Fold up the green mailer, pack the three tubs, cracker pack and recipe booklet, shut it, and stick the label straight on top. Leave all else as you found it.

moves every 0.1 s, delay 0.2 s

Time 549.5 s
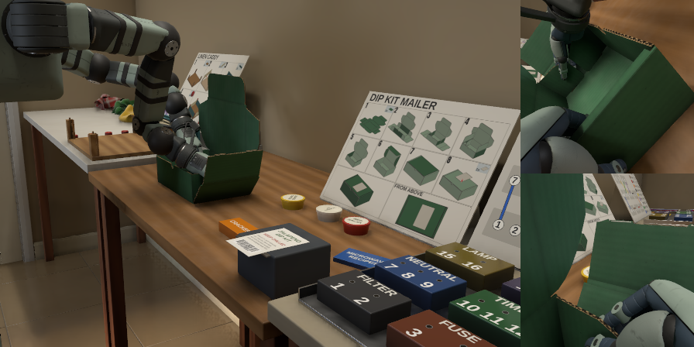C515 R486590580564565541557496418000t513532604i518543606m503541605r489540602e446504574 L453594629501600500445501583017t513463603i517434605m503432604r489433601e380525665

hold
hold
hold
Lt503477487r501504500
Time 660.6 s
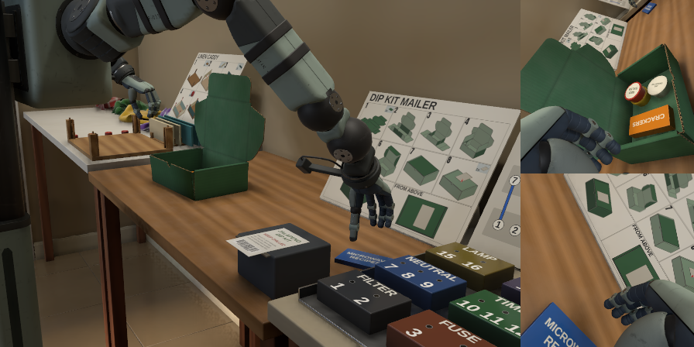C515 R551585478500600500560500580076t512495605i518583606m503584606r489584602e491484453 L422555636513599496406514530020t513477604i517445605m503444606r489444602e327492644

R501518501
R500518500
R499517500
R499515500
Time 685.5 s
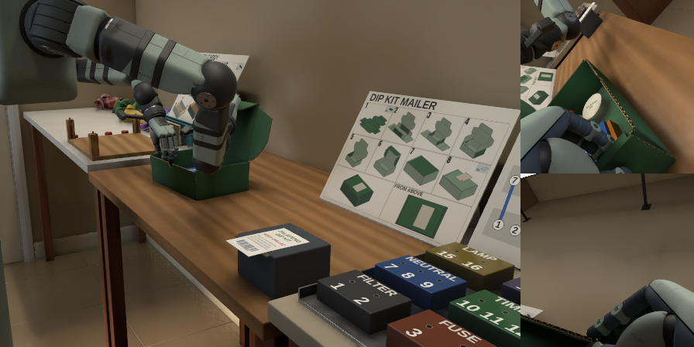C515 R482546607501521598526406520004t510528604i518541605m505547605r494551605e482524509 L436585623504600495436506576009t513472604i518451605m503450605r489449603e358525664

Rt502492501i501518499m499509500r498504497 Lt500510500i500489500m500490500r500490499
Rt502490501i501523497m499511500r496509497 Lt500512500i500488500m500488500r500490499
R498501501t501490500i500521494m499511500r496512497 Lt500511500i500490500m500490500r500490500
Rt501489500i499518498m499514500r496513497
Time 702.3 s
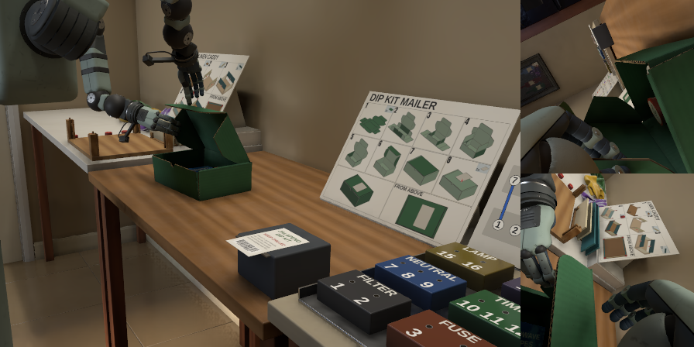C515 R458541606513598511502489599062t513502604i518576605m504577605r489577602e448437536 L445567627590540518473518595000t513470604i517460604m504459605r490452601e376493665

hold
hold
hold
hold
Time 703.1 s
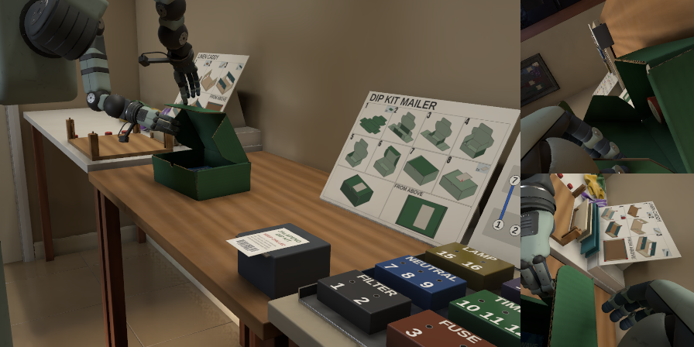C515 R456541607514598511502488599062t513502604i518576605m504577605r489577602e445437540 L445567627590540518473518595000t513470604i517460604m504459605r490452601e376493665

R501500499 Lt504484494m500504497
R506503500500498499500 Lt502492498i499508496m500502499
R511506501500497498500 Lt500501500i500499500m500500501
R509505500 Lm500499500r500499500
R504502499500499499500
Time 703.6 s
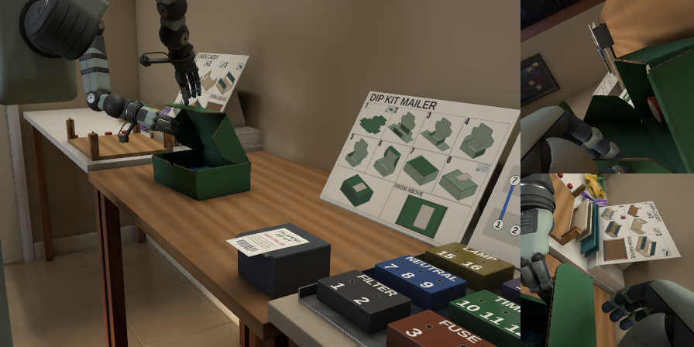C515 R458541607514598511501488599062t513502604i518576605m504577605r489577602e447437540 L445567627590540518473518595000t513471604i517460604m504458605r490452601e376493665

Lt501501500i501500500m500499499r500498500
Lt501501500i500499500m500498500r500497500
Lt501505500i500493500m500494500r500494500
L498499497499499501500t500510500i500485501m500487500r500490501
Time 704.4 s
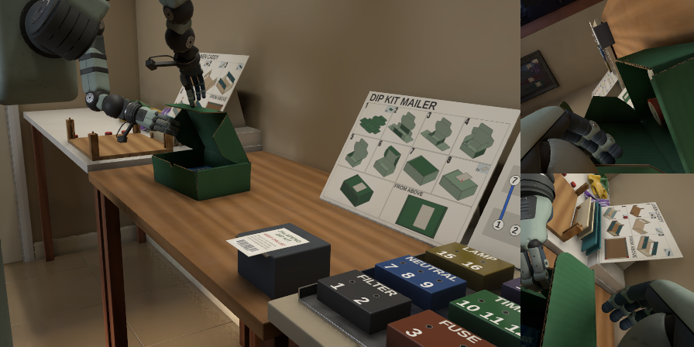C515 R460543608515598511499489599062t513502604i518576605m504577605r489577602e448439540 L443567626588543519470521593021t513481604i518447605m504447605r490442602e375493665

L467488520483486511500t500512500i500488500m500487500r500488500
L473485531484488512500t500511500i500489500m500488500r500488500
L490486532487495517500t500507500i500492500r500493500
R499501498 L507488530490502523500t500503500r500498500
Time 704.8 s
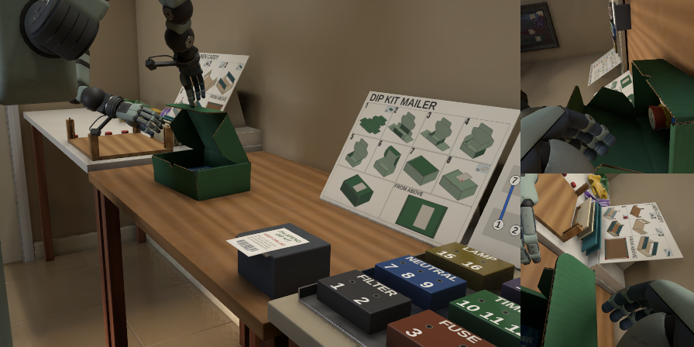C515 R460543608515598511499489599062t512502605i518576605m504577605r489577602e448439540 L429565628575562523447535578049t513493604i518431605m504431605r490427602e364488668

R497505495502503500500t501500499 L520488529492506526500t500499500r500501500
R494509491503505499500 L526489529492507527500t500498500r500502500
R492511490504506498500 L527489528491506527500r500502500
R490511491504507498500 L528489527491506526500
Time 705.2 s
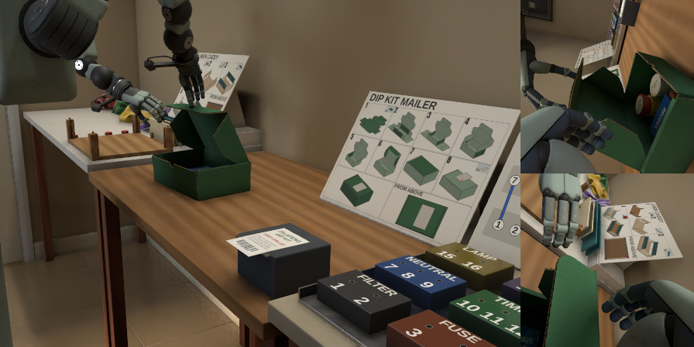C515 R459544607516598512500488599062t512502605i518576605m504577605r489577602e448439540 L429560642552584512437529572064t513500604i518424605m504423605r490421602e366465660

R490512492504507498500 L530493521492505525500
R492513492504507498500 L533497513494505522500
R493515491504507498500 L541503499498503515500
R495517491503507499500m500499501 L547510487501501507500
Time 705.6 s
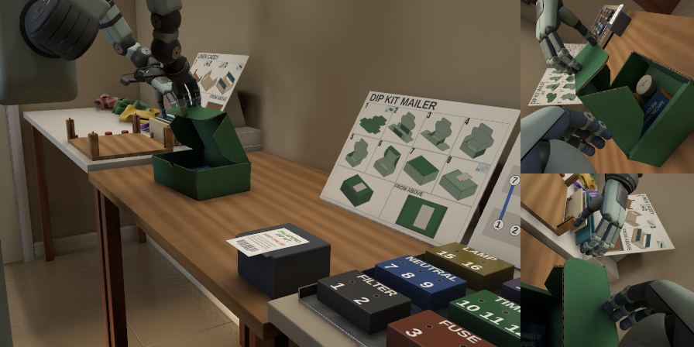C515 R456548604520597516509482598062t512502604i518576605m503577605r489577602e447440545 L440557652518598497436514576062t513499604i518424605m504423605r490422602e379461654

R496519491502507499500m499499502e496515522 L549514479503500503500
R497518492502507499500m499498502e498516520 L547515476503499502500
R498510495e500512512 L546515475503499501500
R499504497m499497501e501505505 L544516474503500501500
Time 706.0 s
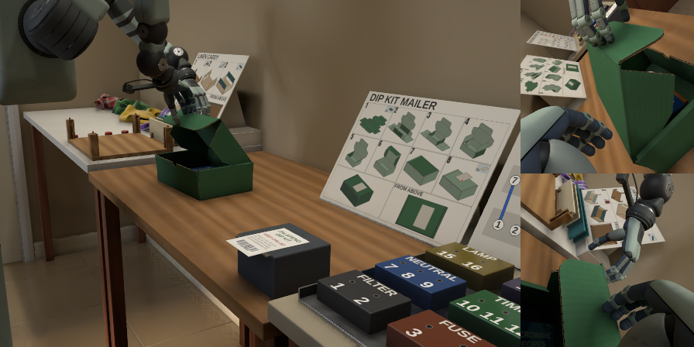C515 R453553601524595520518475595063t513502604i518577605m504578604r489577602e445445552 L458560648502600496437504578062t513499604i518424605m504423605r490422602e393471649

L539520471
L533525469501500500500
L523530473501500500500
Rm500496500 L513533479
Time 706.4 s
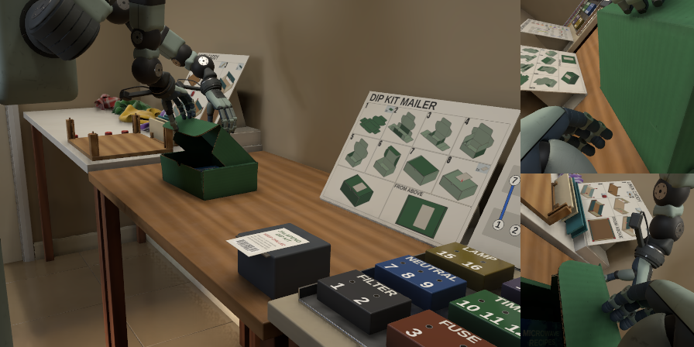C515 R452556600526594521521474594063t513502604i518577605m503578606r489577602e444447556 L477568637500600499437501578062t513499604i518424605m504423605r490422602e406483642

L503532488
L497529493
L492520493
L488511491
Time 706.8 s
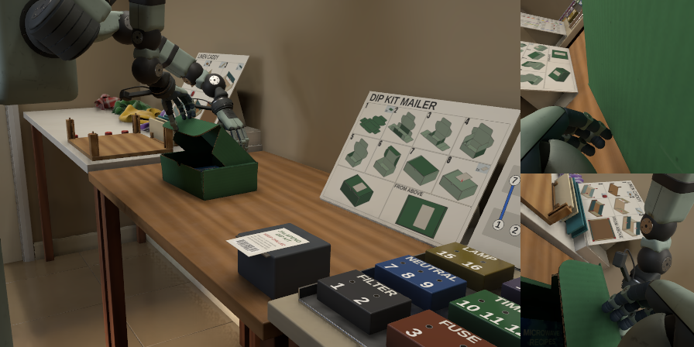C515 R453556600526594520521474594063t513502604i518577605m503578605r489577602e444447556 L484581629500600500437500578062t511499604i517424605m504423605r490422602e411496636

L490504493t503499501
Rm499504501 Lt504499501
Rm499506501 Li503501501
Rm499507502
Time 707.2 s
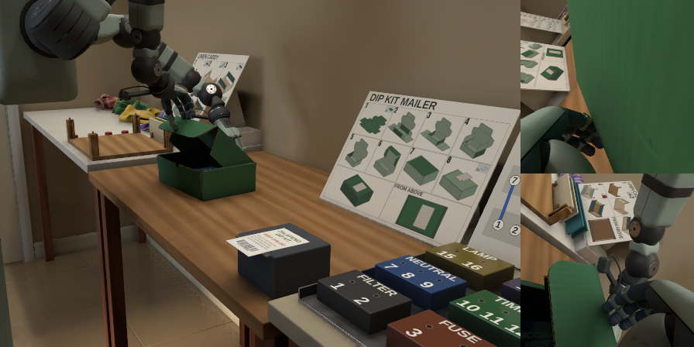C515 R452555600526594520521474594059t513502604i518577605m504571604r489577602e444447555 L482586627501600500436500577062t510498604i516423605m504423605r490422602e412497636

R503503500m499508502 Lt503500500
R508507499500501499500t500500501m499509502 Lt502495500i502505500m500502499
R513513498i499500500m498510502 Lt502489500i501508500m500503499
R516519499501502497500m497512502 Lt502484500i501510500m500505500
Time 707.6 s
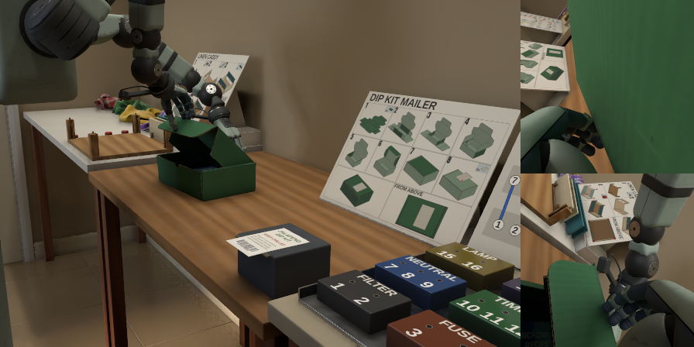C515 R452555600526594521521473594059t513502604i518577605m504571604r489577602e444447555 L482586627501600500436500577063t511499605i516422605m504423605r490422602e411498636

R511521501502501497500m499502500 Lt501490500i501505500m500502500
R505519501502500496500t499504500i500496500m501498499r500497500 Lt500508500i501494500m500497501
R503519500503500496500t498507500i500494500m501496499r500495500e518527507 Li501491500
R502519501503500496500e521529504 Li501491499
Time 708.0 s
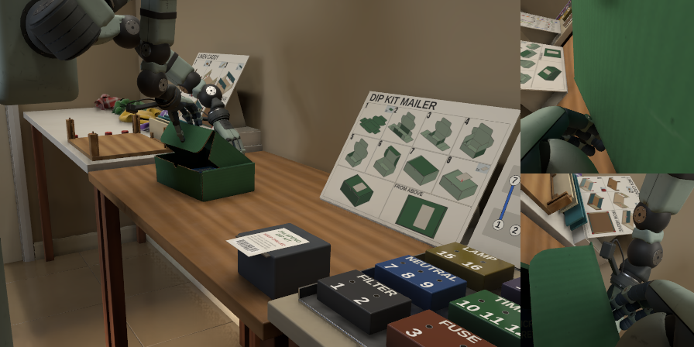C515 R457563600529593523521470593066t515501605i517578605m502581606r489577602e451454558 L481587626500600500437500577044t513485605i517431605m504427605r490422602e412498636

R503519501502500497500m500498500e512526507 Li501494500
R502519501499500500500i501496501e502518510 L499499498500500500500i501496500
R500516500497500502500e499512507 Li501498500
R500510500e500506504
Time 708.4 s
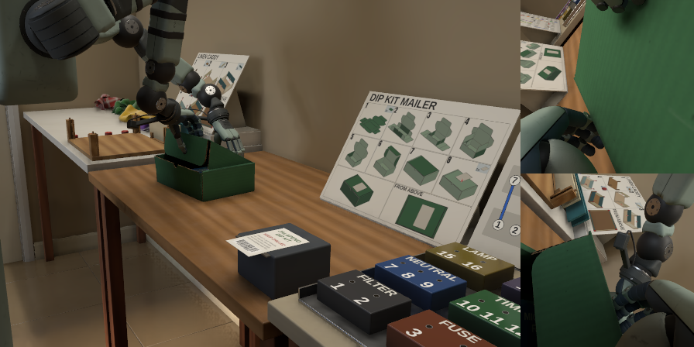C515 R458570600533591526520466592062t516502605i516576605m503577605r489573602e457465560 L481587626500600500437500577063t513497605i517421605m504423606r490422602e411497636

Re501503501 L499499499i501501500
Rt496504500i501497500
Rt496503500i501498500m500501500 Li501501500
R501502500498500501500t497502500 Li501501500
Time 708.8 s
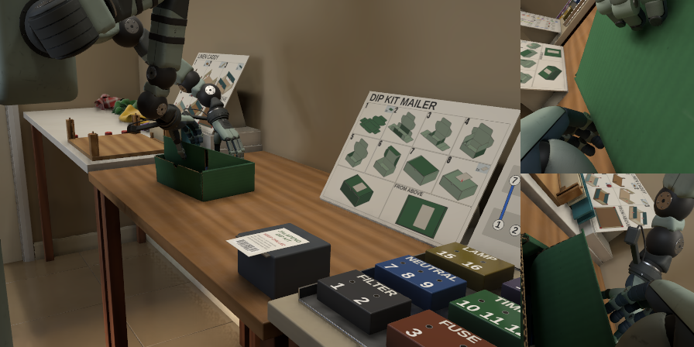C515 R457573600531592525521468592062t516502605i517576605m503577605r489572602e457468562 L481587626500600500436500577063t513498605i517421605m504423606r490422602e411497636

R501500498493499508500t499501500i500499500 Li501502500
R501499496488499515500t500501500i500500501
R500500494485499518500t500501500r500501500e505479481
R499503493484500518500t499501500i500499500m500501500r500502500e507486483
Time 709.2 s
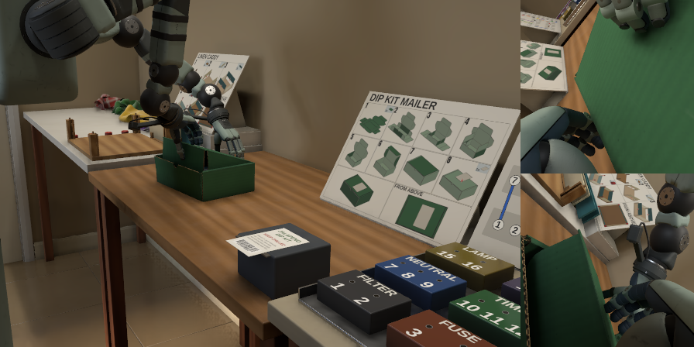C515 R457573599524595519523475594066t517500604i516578605m503577605r489572602e457466561 L481587626500600500436500577062t513498605i517423605m504423606r490422602e411497636

R499507493486500517500t499499500i500499500m500501500e507495489
R498511495489500514500t499497500i500501500m500503500r500504500
R498512497493499508500t499493500i500503501m500506500r500509500 Li501501500
R498510498t498491499i501506500m500509500r500512500
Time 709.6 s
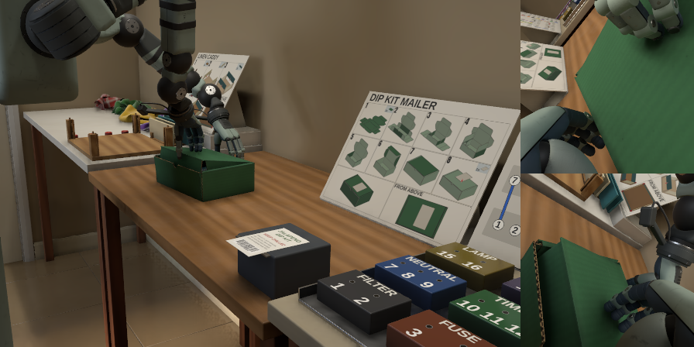C515 R456576596499600500526500597068t517500604i516579605m503581605r489574602e459460554 L481587626500600500437500577062t513498605i518423605m504423606r490422602e411497636

R498506499t497492499i501506500m501511500r500512500
Ri501506499m501511500r500508500 Li500500499
Rm501509499
Rm501506499
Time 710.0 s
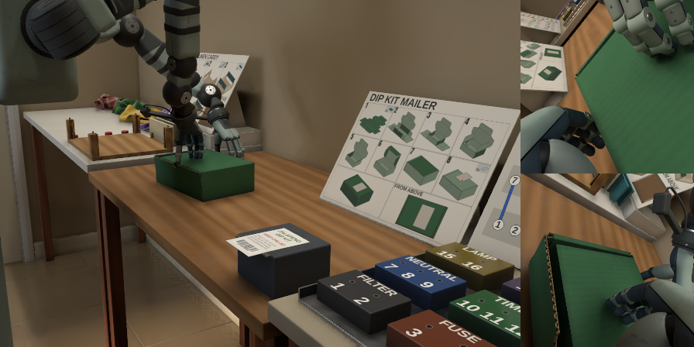C515 R455579595494600496525505597081t514490604i517587605m503588605r489587603e461462555 L481586626500600500437500577061t513498605i518424605m504423606r490422602e412497636

Li500499500
Re515507488
Rm500501500e528513476
R501500500500501500500e532518470
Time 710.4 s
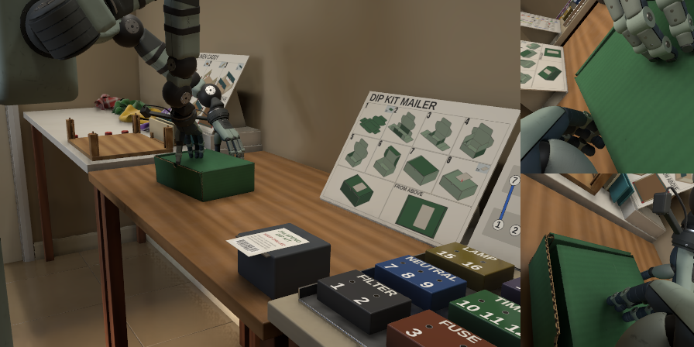C515 R455579595495600496525505597081t513489603i517589604m504593605r489590602e461462555 L481587626500600500437500577061t513498605i518424605m504423606r490422602e411497636

Rm500498501e529521471 Li500500501
Rm500498501e527524471
Rm499497501e524526472
R500500499m499496501e520528474
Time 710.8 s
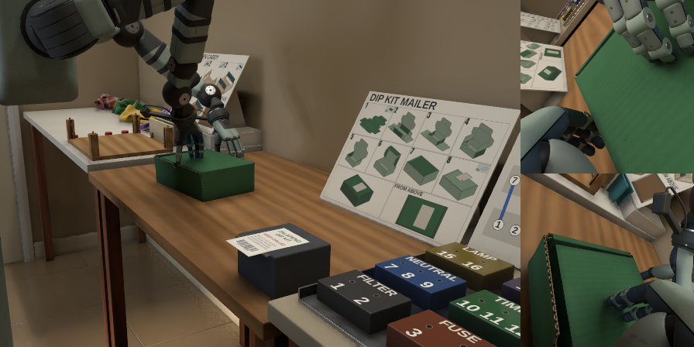C515 R455579596494600496526505597081t513489603i517589604m504594605r489590602e473469543 L481587626500600500437500577062t513498605i518423605m504423606r490422602e411497636

Rm499495501e518530474
R500500499m499495501e515532476
Rm499495501e512533478
Rm499495501e509534482
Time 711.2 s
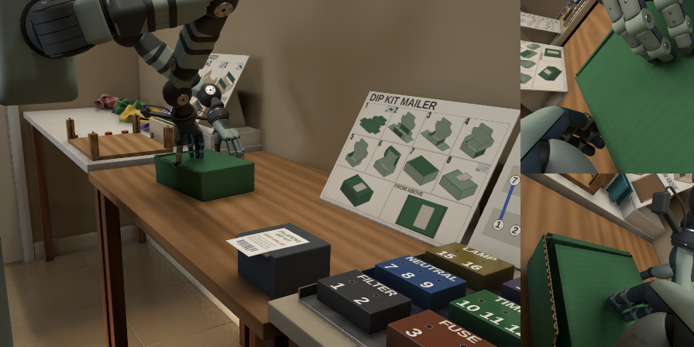C515 R455579596494600496525505597081t513489603i517589604m504592605r489590602e482480532 L481587626500600500437500577062t513498605i518423606m504423606r490422602e411497636

Re507533484
R499500499m500496500e504533484
Re502532486
R499501499e499533488
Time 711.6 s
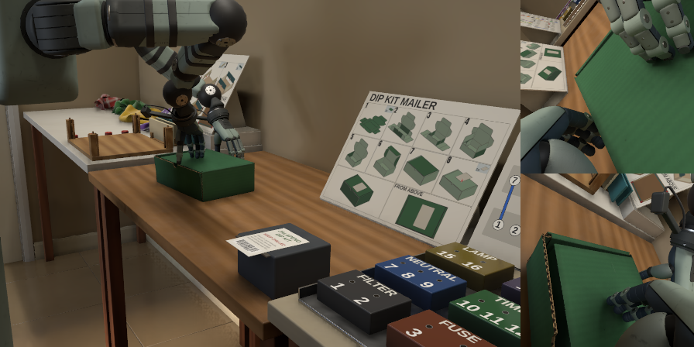C515 R455579596495600496525505597081t513489603i517589604m503590605r489590602e486494523 L481587626500600500437500577062t513498605i518423606m504423606r490422602e411497636

Re497533490
Re495534491
Rm500499501e493534493 Li500500499
R499500499e492533493
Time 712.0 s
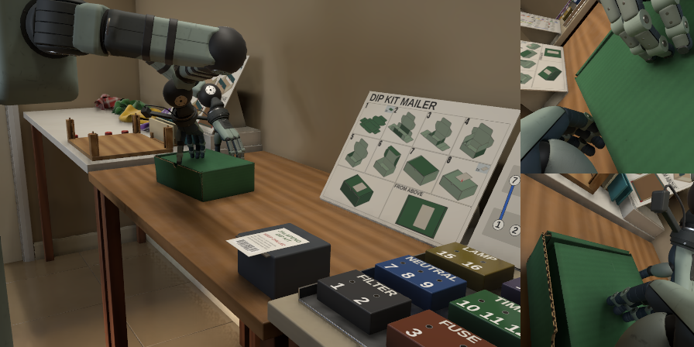C515 R456579596495600497525505597081t513489603i517589604m503588605r489590602e486508517 L481587626500600500437500577062t513498605i518423606m504423606r490422602e411497636

Re489533496
R499494500499501500500t500507501i500497501m500495500r500497500e492522502 L504495500t500498500i500503500m500503500r500503500
R498481500t500511501i500494501m499492500r500494500 L514488500t500495500i500506501m500506500r500506500
R501468498501501500500t500513501i500491501m500490500r500491500 L517475500500501500500t500492500i500509501m500510500r500509500
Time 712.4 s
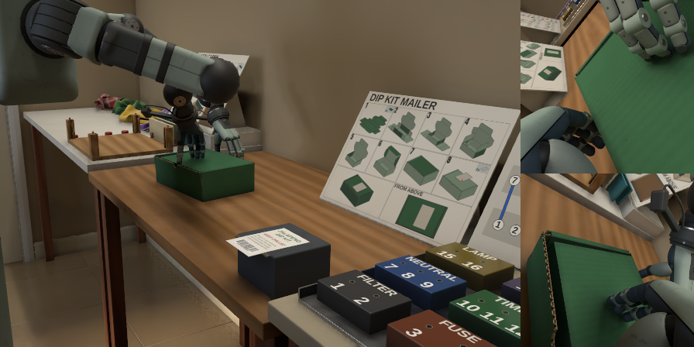C515 R456579595495600497525505597081t513489603i517589604m504589605r489590602e482522513 L481586626500600500437500577061t513498605i518424605m504423606r490422602e411497636

R508464492503501499500t500512500i500490500m500490500r500490500 L508459500t500490500i500506501m500511500r500511500
R518468482506503497500t499512500i500490500m500489500r500489500 L493451503t500491500i500504500m500505500r500505500
R527474473509504495500t499512500i500489500m500489500r500489500 L475456507t500497500i500505500m500505500r500505500
R533478467511505494500t500507500i500489500m500488500r500489500 L461466511t500497500
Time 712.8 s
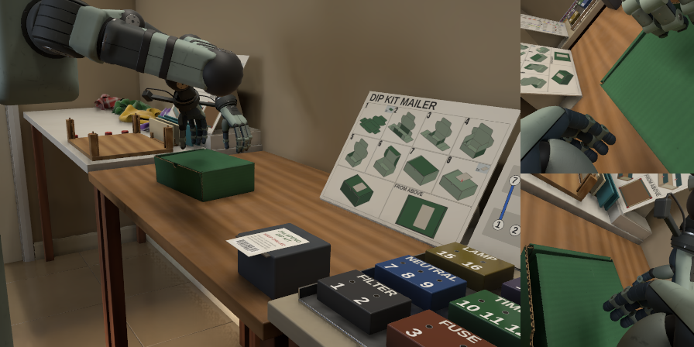C515 R459567593496600499527502596061t513504604i517578605m503577605r489579603e484517513 L486574627500600500437500578044t513489605i518432606m504434606r490433602e412494634

R536480465511506494500t500506500i500489500m500490500r500489500 L453474515i500502499m500502499
R534482463511506495500t500504500i500496500m500495500r500495500 L450479517t500490498i500506499m500504499
R530485459511506495500i500495500m500497500r500495500 L449481518t500499500i500501500m500500499
R524489455509507496500t500499500i500499500 L458485514m500499500
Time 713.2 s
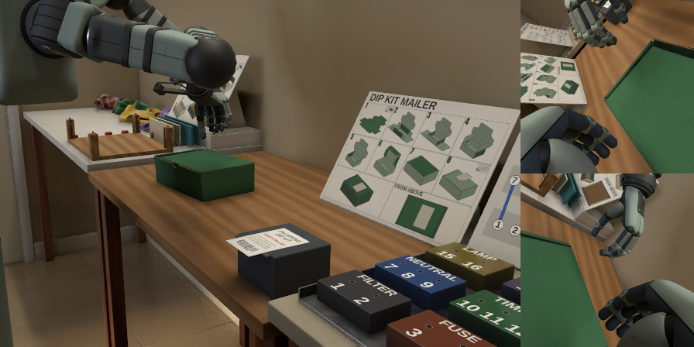C515 R473557580504599515534485593038t513514604i517565605m503564606r489566603e482512488 L470561632500600501437500578036t513486605i517436605m504437605r490436602e404472639

R516494451506507498500t501505499i500495499m500497499 L477492507
R511498448503507500500t501500500i500499500m500499500
R507502447502507501500t500503500i500498500m500499500
R503503447502507501500t500500501i500501500m500501500e455460468 L500500501500500500500
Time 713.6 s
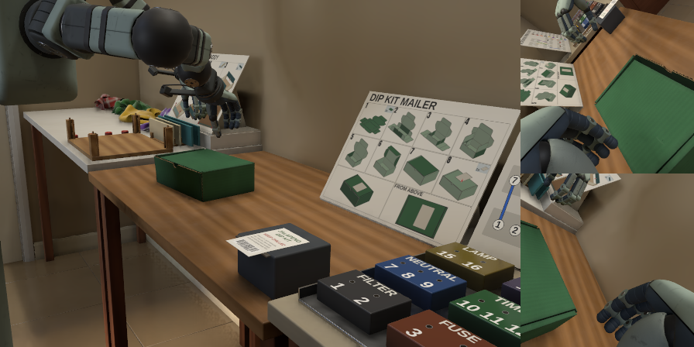C515 R482554560510596525542473587032t513517604i517561605m503561605r489563603e467502460 L456555637500600500437500578035t513484605i517437606m504437605r490436602e395461641

R501503446502507501500e456459477
R500503446502507501500e459463485
R501503448502507501500
R502503446501507501500
